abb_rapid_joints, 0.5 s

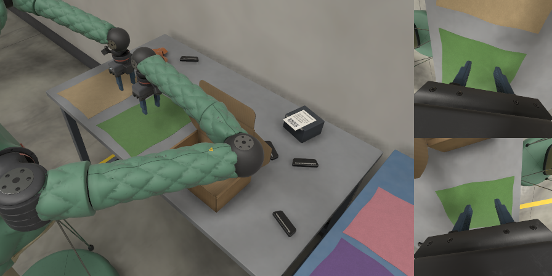R joints 91 36 -86 122 93 -94 -5, 615 -39 178, 0 0 -100, -100 0 0, 51. L joints 111 47 -112 121 98 -77 -20, 657 170 154, 0 0 -100, 100 0 0, 51. Torso joints 619. Base. Camera 25 -889 1052, 51 48 -72, 69 -72 1
T_ROB_R: MoveAbsJ [90.8,36.4,-85.7,121.7,92.6,-93.6,-4.6], vmax, fine, tool0;
T_ROB_R: g_MoveTo 51.0;
T_ROB_L: MoveAbsJ [110.7,47.1,-112.4,120.7,98.2,-76.7,-20.3], vmax, fine, tool0;
T_ROB_L: g_MoveTo 51.0;
Set_torso [618.6];
Set_base [0.0,0.0,0.0];

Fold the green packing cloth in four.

T_ROB_R: MoveAbsJ [87.2,36.3,-87.8,118.7,87.8,-91.3,-7.6], vmax, fine, tool0;
T_ROB_L: MoveAbsJ [108.0,46.5,-113.6,120.0,95.2,-74.5,-19.9], vmax, fine, tool0;
Set_base [0.0,0.1,0.0];
